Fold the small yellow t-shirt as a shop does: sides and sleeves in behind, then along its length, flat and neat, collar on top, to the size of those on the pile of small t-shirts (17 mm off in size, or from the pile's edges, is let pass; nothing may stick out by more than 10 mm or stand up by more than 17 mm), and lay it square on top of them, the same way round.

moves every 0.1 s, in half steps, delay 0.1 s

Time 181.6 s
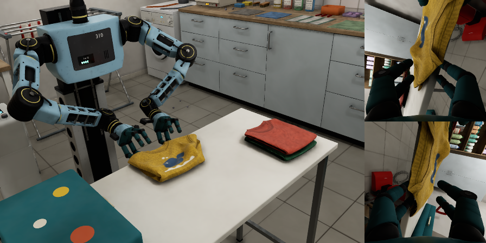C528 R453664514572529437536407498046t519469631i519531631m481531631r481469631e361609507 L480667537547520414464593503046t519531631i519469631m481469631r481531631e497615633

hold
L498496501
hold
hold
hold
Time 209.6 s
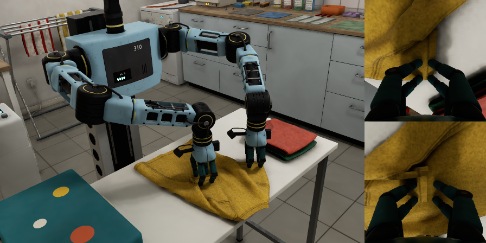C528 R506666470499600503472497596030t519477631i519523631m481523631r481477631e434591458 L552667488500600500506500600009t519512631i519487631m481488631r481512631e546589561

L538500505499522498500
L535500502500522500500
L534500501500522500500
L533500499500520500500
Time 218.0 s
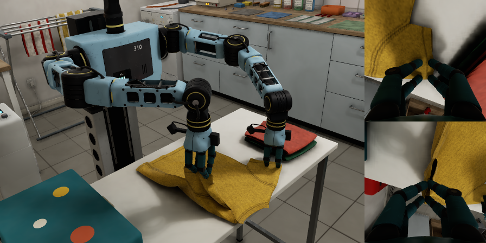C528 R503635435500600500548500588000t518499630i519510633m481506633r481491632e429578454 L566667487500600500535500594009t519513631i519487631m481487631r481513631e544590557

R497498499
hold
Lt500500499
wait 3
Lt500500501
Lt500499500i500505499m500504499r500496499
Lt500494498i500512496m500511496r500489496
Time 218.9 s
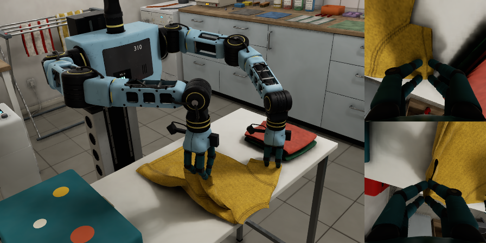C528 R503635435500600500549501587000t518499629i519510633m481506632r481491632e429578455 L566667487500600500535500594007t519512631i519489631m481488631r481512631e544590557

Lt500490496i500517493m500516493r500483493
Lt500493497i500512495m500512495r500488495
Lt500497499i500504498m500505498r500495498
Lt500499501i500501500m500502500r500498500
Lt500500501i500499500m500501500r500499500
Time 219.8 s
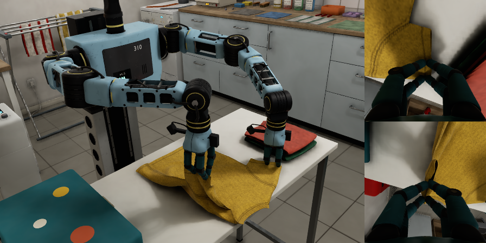C528 R503635435500600500549500587000t518500629i519510633m481507633r481492632e429578454 L566667486499600500535500594000t519509630i519494630m481492630r481507630e544590557

hold
Rr500545459 Li500499500
Rm500452454
Li500499500
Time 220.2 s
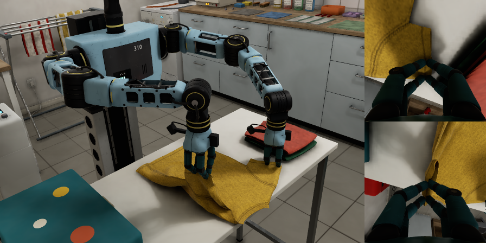C528 R503635435500600500549501587000t518499629i519510633m481507634r481493631e429578455 L566667487500600500535500594000t519509630i519494630m481493631r481508630e544590557

Lm500499500
hold
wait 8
R493500499499508494500
R489500497496514488500
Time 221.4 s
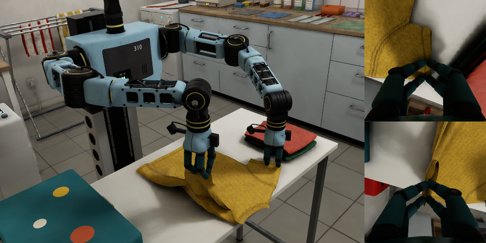C528 R503635435500600500549501587000t518499629i519510633m481507634r481494631e428578454 L566667487500600500535500594000t519509630i519493630m481492631r481508630e544590557

R486500494495522482500
R482500491494524480500
R478502489494528479500e443494477
R475504486491532478500
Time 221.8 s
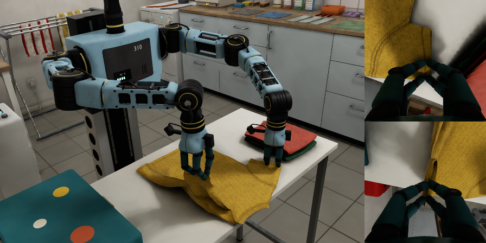C528 R501635433509600496559498581000t518499629i519510633m481507634r481494631e420577450 L566667487500600500535500594000t519509630i519493630m481492631r481508630e544590557

R474506484491534478500
R471508483491534478500
R471510483491534478500
R471510483492534479500
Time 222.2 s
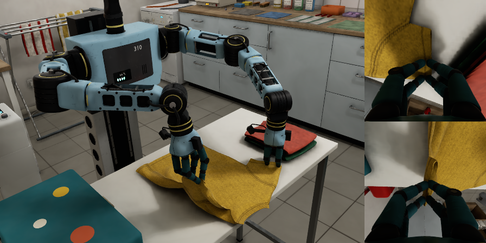C528 R498636430520597488572494569000t518499629i519510633m481507634r481494631e410577447 L566667487500600500535500594000t519509630i519493630m481492631r481508630e544590557

R471512483493532481500
R470514481494530483500
R473516482495528485500
R474516484494526488500
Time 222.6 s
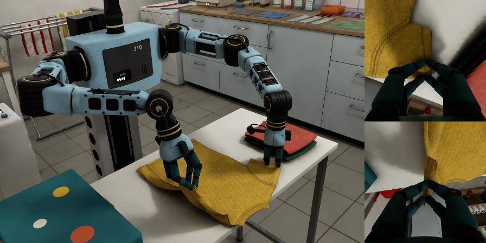C528 R493639427527594479583488555000t518499629i519510633m481508634r481494631e402578446 L566667487500600500535500594000t519509630i519493630m481492631r481508630e544590557

R478516487495522489500
R481512489495516491500
R495506498495508494500
R506496508493500499500
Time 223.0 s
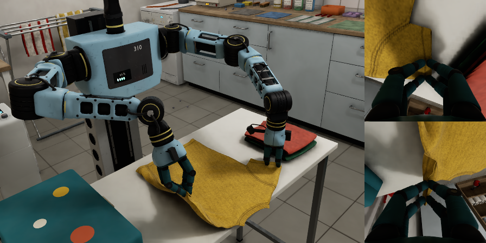C528 R490641424530592473588485545000t518499629i519510633m481507634r481494631e398579445 L566667486500600500535500594000t519509630i519493630m481492631r481508630e544590557

R518492518490492503500
R526488525489488505500e533488503
R530488528488486506500e534484505
R533490530488484506500
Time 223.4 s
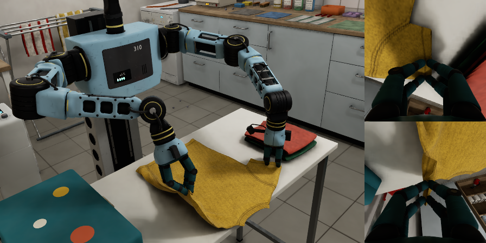C528 R493640427530591470586488549000t518500629i519510633m481507634r481494631e402578446 L566667486500600500535500594000t519509630i519493630m481492631r481508630e544590557

R534492532488482506500
R538492535488482506500
R539494536489480505500
R541496537490480507500
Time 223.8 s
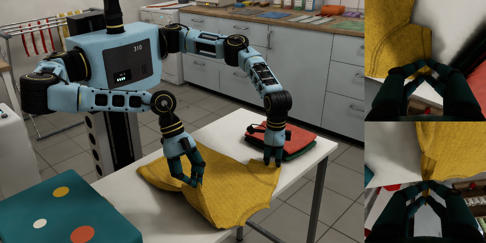C528 R499639432529589466581495558000t518500629i519510633m481507634r481494631e408576447 L566667486500600500535500594000t519509630i519493630m481492631r481508630e544590557

R542500539491478509500i500452456
R545504540492476511500
R546510542495474512500
R546516542495474512500
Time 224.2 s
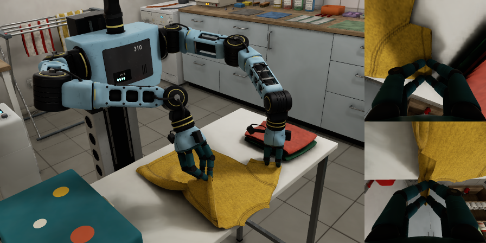C528 R506639438529589466573502568000t518500629i519510633m481507634r481494631e416576449 L566667486500600500535500594000t519509630i519493630m481492631r481508630e544590557

R545522540496474513500
R547528539497474515500e561508527
R544532538498474514500
R544534538498474514500
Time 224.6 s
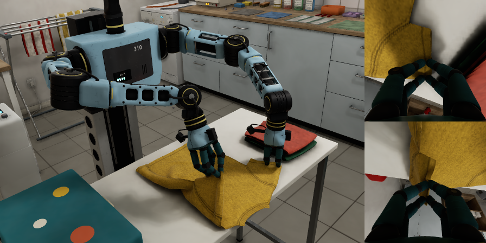C528 R514643444526591468562510578000t518500629i519510633m481507634r481494631e426578453 L566667487500600500535500594000t519509630i519493630m481492631r481508630e544590557

R541534535500476513500
R538536535501476515500
R536540531502480517500
R532542528502480517500
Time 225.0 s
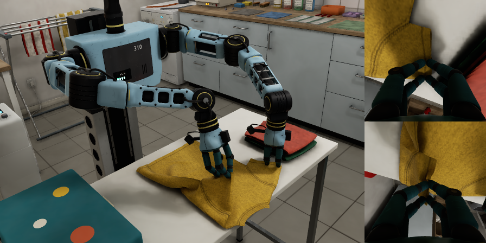C528 R522650450521594472548515586000t518500629i519510633m481507634r481494631e435582458 L566667487500600500535500594000t519509630i519493630m481492631r481508630e544590557

R529542526503484514500
R524542521505486513500
R518542518505490511500
R514544515507490510500
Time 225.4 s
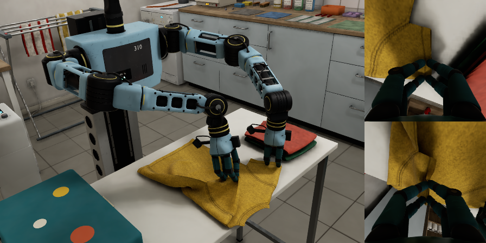C528 R526657454515596476540516590000t518500629i519510633m481507634r481494631e443587465 L566667487500600500535500594000t519509630i519493630m481492631r481508630e544590557

R511540512508492507500
R510536511508494507500
R505524506
R502512504
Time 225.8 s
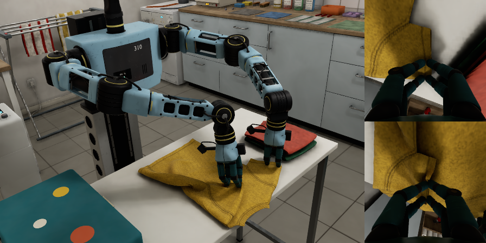C528 R528663456512597480536514592000t518500629i519510633m481507634r481494631e447592470 L566667487500600500535500594000t519509630i519493630m481492631r481508630e544590557

hold
hold
hold
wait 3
R496500500
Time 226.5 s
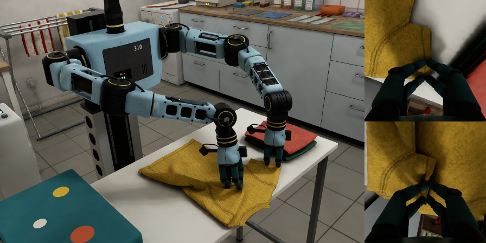C528 R528664456512597481536514592000t518500629i519510633m481507634r481494631e447592471 L566667487500600500535501594000t519509630i519493630m481492631r481508630e544590557

hold
hold
R497498499
hold
hold
R496498502
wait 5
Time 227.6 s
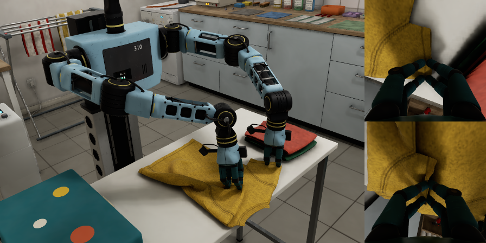C528 R528664456512597481536514592000t518500629i519510633m481507634r481494631e447592471 L566667487500600500535501594000t519509630i519493630m481492631r481508630e544590557

hold
R497498504t501524482i500455462m500455460r500541465
R498498505t501507493i500474482m500475481r500522485
R500498509t501486501i500502496m500504496r500494498
R500496509t501478502i500513498m500515498r500483500
R501496511t500476503i500516499m500517498r500480501
R500496509t500485502i500514501
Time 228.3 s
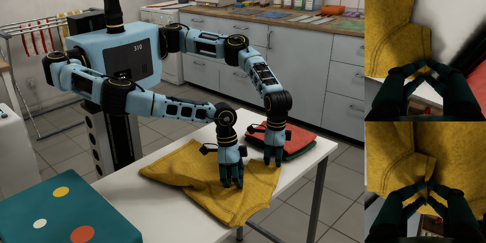C528 R529664457512597481536514592014t519485630i519514630m481514631r481486630e448592471 L566667487500600500535501594000t519509630i519493630m481492631r481508630e544590557

R501498511t500495500i500506500m500506500r500493500
R500494509t500501500i500501500r500499500 L496496502
R500482509t500504499i500493498m500494499r500508498 L496482502
R500466509t500510497i500483495m500484495r500518495 L496466502
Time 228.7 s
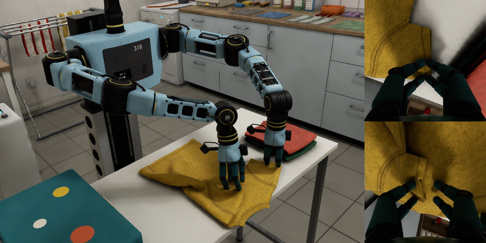C528 R530664458512597481535514592032t519476631i519524631m481524631r481476631e448592472 L566667487500600500535500594000t519509630i519493630m481492631r481508630e544590557

R500456509t500504499i500494499m500494499r500506499 L496454502
R498452510t500498501i500505501m500504501r500495501 L496448502t500503501i500494501m500495500r500505501
R497450508i500510503r500490503e504474498 L498446501
R497452508e502472499 L496450502m500496500
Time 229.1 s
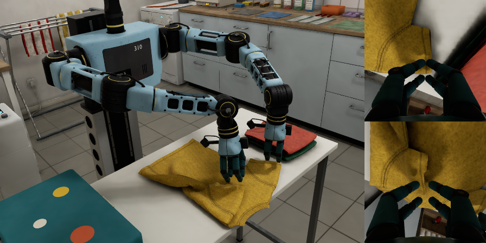C528 R530657460512597481535514592022t519480630i519518630m481518630r481482630e448588471 L566660487500600499535501594004t519510631i519491631m481490631r481509630e545586559

R487458505503504501500 L495460503
R475466504504508500500 L490474503502502499500t500501500
R462470501505512502500 L486482503502504499500
R452472502506516504500 L483484502500506500500
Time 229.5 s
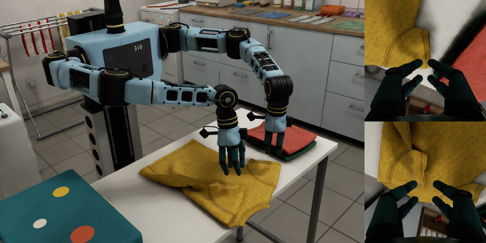C528 R528651460511598482538513592030t519477631i519523631m481523631r481477631e445584468 L565654487500600500535500594009t519512631i519487631m481487631r481512631e545584560

R441472503508518503500 L482484505500506500500
R431472506510520502500 L480482506500506500500
R420472505511522503500 L479480506500508500500
R409474506511524503500e435476452 L478480505500508500500
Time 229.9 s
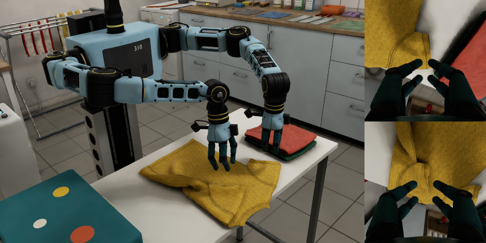C528 R519646461509598485547510588030t519477631i519523631m481523631r481477631e437581460 L563652487500600500538500592010t519513631i519487631m481487631r481512631e546582562

R398478507512524505500 L476480506500508500500
R390482509512526505500 L476480506500508500500
R382488511512526505500 L476478506500508500500
R378490513512526505500 L476478506500508500500
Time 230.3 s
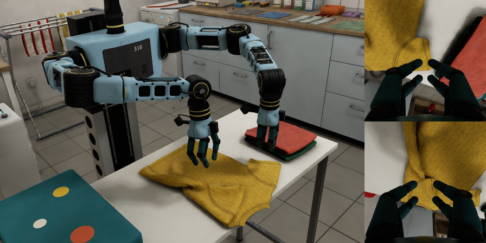C528 R503643462505599489558506581030t519477631i519523631m481523631r481477631e424577452 L559649488500600500543500590010t519513631i519487631m481487631r481512631e547581563

R375496514512524505500 L478480505500506500500
R375498514512522505500 L479480506500506500500
R381502513512522505500e401500478 L480482506500506500500
R387504512510520506500e405498486 L482484505500506500500
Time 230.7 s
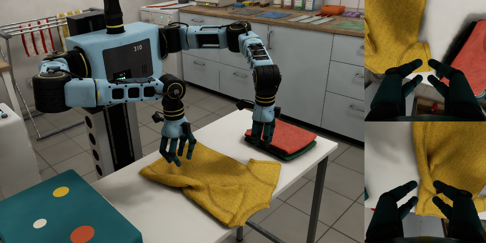C528 R483642464503600494568502573030t519477631i519523631m481523631r481477631e406577446 L556646489500600500546500589010t519513631i519487631m481487631r481512631e547579565

R398508511509518504500 L484486504500506500500
R412508511506514504500 L487488505
R439506509506510504500
hold
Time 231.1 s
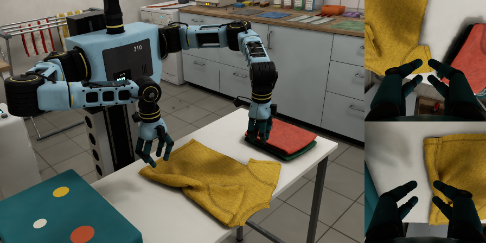C528 R467643466501600498575500566030t519477631i519523631m481523631r481477631e393577445 L554644489500600500549500587010t519513631i519487631m481487631r481512631e548578566

hold
R496500502
hold
hold
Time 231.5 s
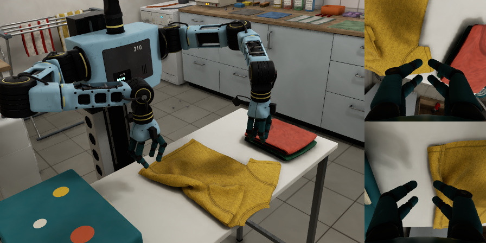C528 R465643466500600500576500565030t519477631i519523631m481523631r481477631e392577445 L554643489500600500549500587010t519513631i519487631m481487631r481512631e548578566

B496500500
B483500500
B469500500
B462500500
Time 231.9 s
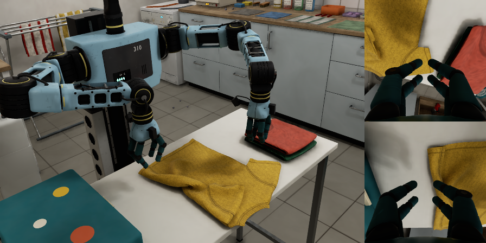C528 R463644468499600501576500565030t519477631i519523631m481523631r481477631e387577450 L551644491500600500549500587010t519513631i519487631m481487631r481512631e544578571

B465500500
B478500500
hold
hold
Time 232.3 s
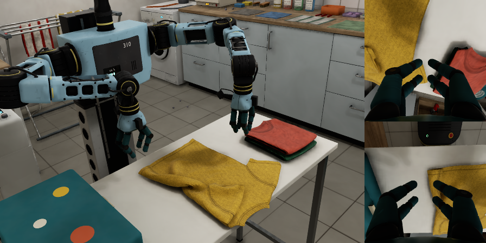C528 R453643480500600499576500565030t519477631i519523631m481523631r481477631e381577458 L541642503501600499549501587010t519513631i519487631m481487631r481512631e537579578

hold
hold
hold
hold
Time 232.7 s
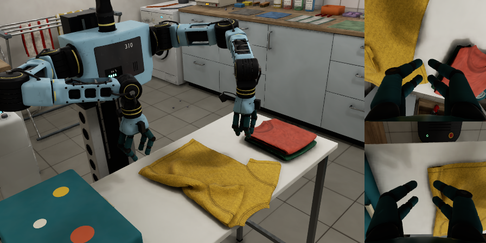C528 R455644478500600500576500565030t519477631i519523631m481523631r481477631e381577457 L543643501500600500549500587010t519513631i519487631m481487631r481512631e537578578

hold
hold
hold
hold
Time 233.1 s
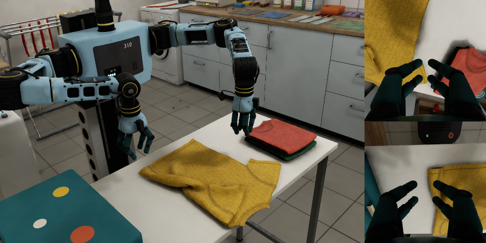C528 R454644478500600500576500565030t519477631i519523631m481523631r481477631e381577457 L543643501500600500549500587010t519513631i519487631m481487631r481512631e537578578

L496498505
R503504505 L485504510500502500500
R505510506 L470512515500504500500
R510516511 L454518524500506500500
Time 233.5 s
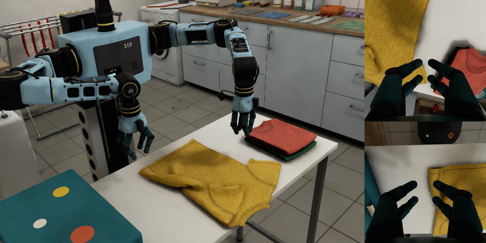C528 R455644478500600500576500565030t519477631i519523631m481523631r481477631e382578457 L542644502500600500549500587010t519513631i519487631m481487631r481512631e537579579

R513520512 L444520531500506500500
R514522515501500497500 L435524535500506500500
R516526514 L428528539501508502500
R517528516501500497500 L422530542501510502500e506502521
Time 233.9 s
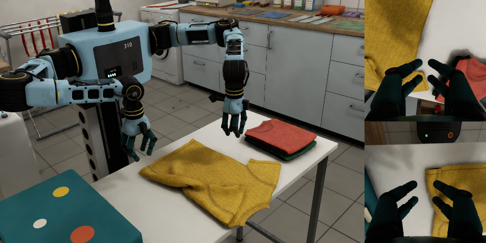C528 R457647480500600500576500565030t519477631i519523631m481523631r481477631e385579457 L533647507501600499552500585010t519513631i519487631m481487631r481512631e539580583

R518530518 L417532544501510502500
R520530517501500497500 L415532545501510502500
R520530517 L415532545501510502500
R518530518501500497500 L417532544501510502500
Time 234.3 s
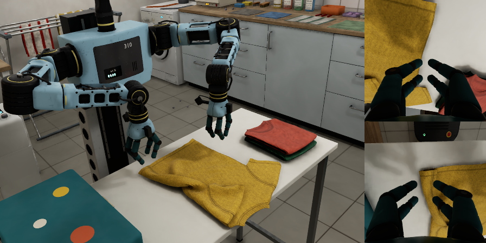C528 R460652483501600501576499565030t519477631i519523631m481523631r481477631e389582457 L520653513501600499557500582010t519513631i519487631m481487631r481512631e540580586

R517528516 L419532544500510500500
R516526514501500497500 L424528541500508500500
R514524513 L431526537501508502500
R514520513 L440522533501506502500
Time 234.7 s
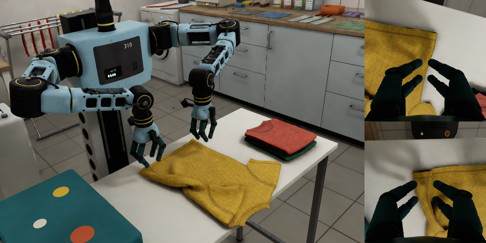C528 R463657485502600501576498565030t519477631i519523631m481523631r481477631e393584458 L507658520501600499561500579010t519513631i519487631m481487631r481512631e540582586

R510518511 L451520527501506502500e497504490
R506518508 L466520517
R503520505 L482520509
R499526503 L491524505
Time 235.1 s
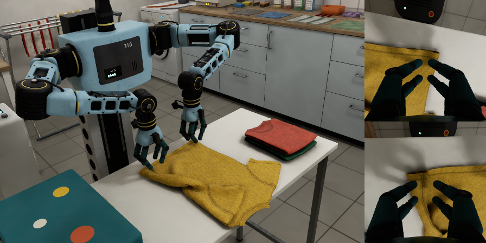C528 R465660486502600502576497565030t519477631i519523631m481523631r481477631e395586458 L500661524500600500563500577010t519513631i519487631m481487631r481512631e540583584

R498530501 L496528502
R498530501 L498528501
R498526501e505508502 L498524501
R496518505e503504501 L499516503
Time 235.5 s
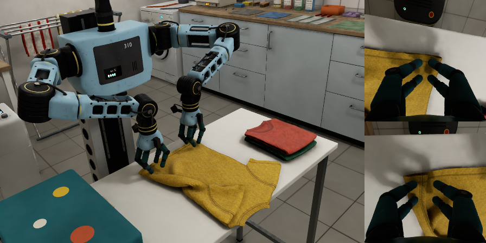C528 R465665486502600502576497565030t519477631i519523631m481523631r481477631e396588458 L499666524500600500564500577010t519513631i519487631m481487631r481512631e539585583

R492508511
R488504515
R484502517502500499500
R483502520 L496502505
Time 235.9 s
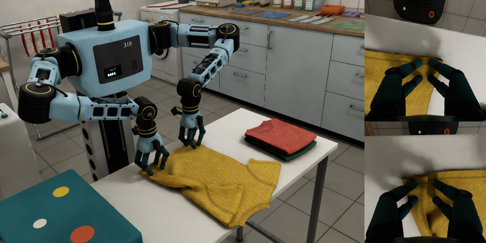C528 R464667488503600501576497565030t519477631i519523631m481523631r481477631e396588458 L499667524500600500564500577009t519513631i519487631m481487631r481512631e539586583

R481500521 L493500508
R480500523t500499500 L489500514
R477502525r500499500 L487500518
R477502525 L483502520
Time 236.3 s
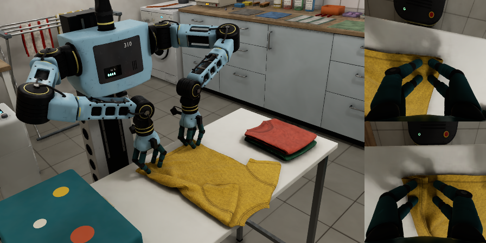C528 R461666491503600502576496565030t519477631i519523631m481523631r481477631e394588458 L498667525500600500564500577009t519512631i519487631m481487631r481512631e539586584

R476502528 L481502521
R477500525 L481500521
R479500524 L482500522
R480500523t500499501 L482502522
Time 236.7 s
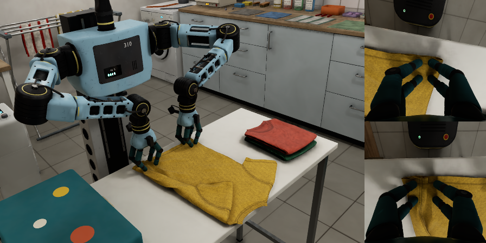C528 R458667495503600502576496565030t518477631i519523631m481523631r481477631e393588458 L496667528500600500564500577009t519512631i519487631m481487631r481512631e540586585

R481502521e500496500 L482502522
R483502520 L485502519i500500499r500501500
R486502516 L488500515
L492500511r500501501
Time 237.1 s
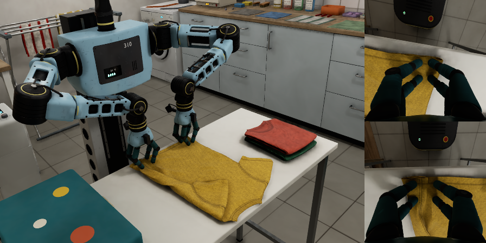C528 R455667498503600502576496565030t518477631i519523631m481523631r481477631e393588458 L493667531500600500564500577009t519512631i519488631m481487631r481512631e540586586

Lt499501500
Li500500501r500501501
hold
Rt501499500 Lt500501500
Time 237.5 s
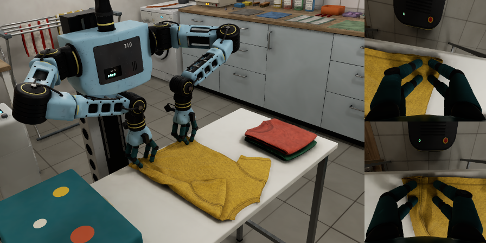C528 R454667499503600502576497565030t519477631i519523631m481523631r481477631e393588458 L492667532500600500564500577009t518513631i519488631m481487631r481512631e540587586

hold
R496500500t500505500i500495500m500496500r500504500
R492500497
R488500495t500505500i500495500m500496500r500504500
R490500494t500506500i500495500m500496500r500504500 Lt501500501
R490500494t500505500i500495500m500496500r500504500
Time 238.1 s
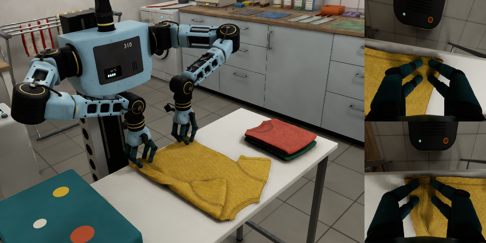C528 R453667498503600502576496565020t519482631i519518631m481519631r481481631e391588458 L492667532500600500564500577009t518513631i519488631m481487631r481513631e540587586

R490500494t500505500i500495500m500496500r500504500 Li500499500r500502500
R490500494t500505500i500495500m500496500r500503501
R493500495t500505500i500495500m500496500r500503501
R494500496t500505500i500495500m500496500r500503501
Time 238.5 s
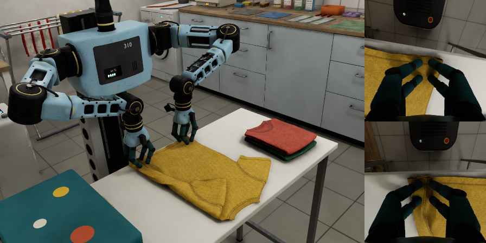C528 R452667497503600502576496565008t519489631i519513631m481515631r481486631e389588457 L492667532500600500564500577009t519513631i519487631m481487631r481513631e540587586

Rt500505500i500494500m500496500r500504500 Lr500501500
Rt500505500i500494500m500496500r500504500 L498502501
Rt500505500i500494500m500496500r500504500
Rt500506499i500493499m500501500r500504500
